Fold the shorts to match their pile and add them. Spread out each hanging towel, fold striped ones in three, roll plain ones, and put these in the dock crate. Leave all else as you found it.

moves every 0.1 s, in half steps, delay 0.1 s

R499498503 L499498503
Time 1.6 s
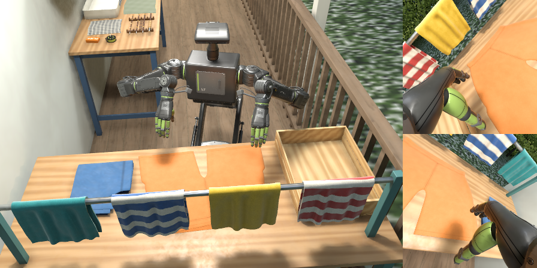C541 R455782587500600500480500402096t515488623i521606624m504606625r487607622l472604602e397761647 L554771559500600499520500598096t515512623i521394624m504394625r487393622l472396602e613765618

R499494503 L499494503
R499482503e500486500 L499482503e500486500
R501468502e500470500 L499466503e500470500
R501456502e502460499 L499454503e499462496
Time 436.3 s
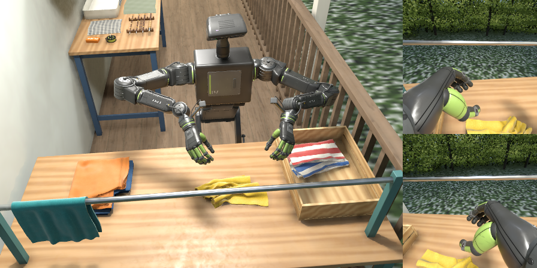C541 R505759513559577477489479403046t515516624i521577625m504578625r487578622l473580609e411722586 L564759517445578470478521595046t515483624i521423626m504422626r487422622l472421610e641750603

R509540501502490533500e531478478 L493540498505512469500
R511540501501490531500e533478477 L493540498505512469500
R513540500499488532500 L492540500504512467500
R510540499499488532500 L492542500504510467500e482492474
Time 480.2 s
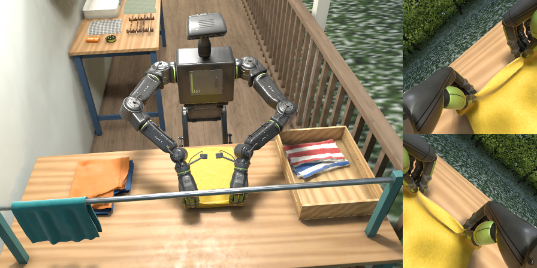C541 R487813499512599489525486404000t515538625i522554627m502550626r487547621l473549610e416738569 L526812501489599487514515598000t515459625i522446627m503449626r488453622l472451609e592757582

R498516528493500498500 L498514528494500500500
R498518526496500499500 L499516523494498500500e509510508
R500514519496500499500 L500512519e506508506
R500508513 L500508513497500499500e501508504
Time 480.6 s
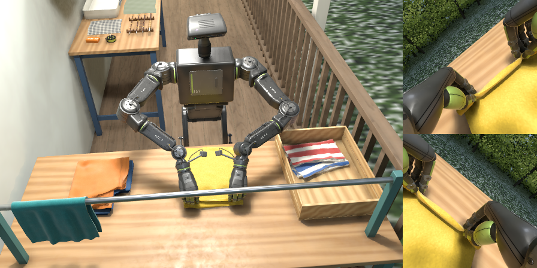C541 R487816504513598484525481405000t515538625i522554627m501550626r487547621l473549610e413741570 L526816506489598482513519597000t515459625i522446627m503449626r488453622l472451609e595760584

hold
hold
hold
hold
R499500504 L499500504
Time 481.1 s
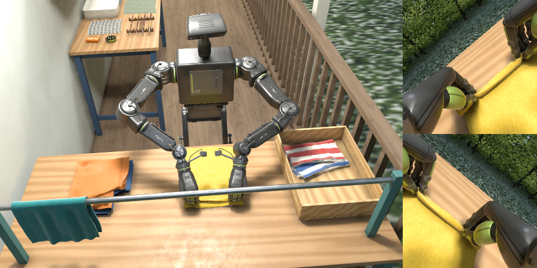C541 R487817504513598484525481405000t515538625i522554627m501550626r487547621l473549610e412742570 L525816506490598482513519597000t515459625i522446627m503449626r488453622l472451609e595760585

R498504507501500502500t504532484i498480491m503492495r500504501l499504500 L500502508503502501500t504468483i498519491m501508495r499497500l500497500
R499504509503500501500t501511494i499496497m502505498r500508500l497512501 L501504510t502490494i499503497m501496498r499489501l499488501
R499502509t500492499i500508498m502512499r499518501l498517501 L501504510503500501500t501511499i500488500m501489499r500485500l499481501
R499502509502500499500t500487500i501511499m501513500r500515500l500517500 L501502510503500501500t501516500i502488499m501487500r500484500l500486500
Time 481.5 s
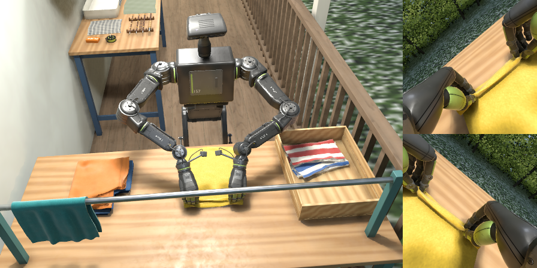C541 R486818506513598485525482405003t515538623i521556626m503556625r487555622l471559611e412742570 L525818508489598484514518597001t515459623i521442626m504444624r487444622l471440610e595761585

R499502509504500501500t500485501i501514499m501515500r501508499 L501500510503500501500t500518501i501487499m500485501l501494499
R499500511t500491501i500509500m501508500r501506499l502505499 L499500511504502501500t500510501i500494499m500492501r500493500l501495499
R499500511504498501500t500498500i500503500m500503500r500504500l501502499 L499500511t500502500i500499500m500497500
R497500511t500501500 L499500511504500499500m500501500
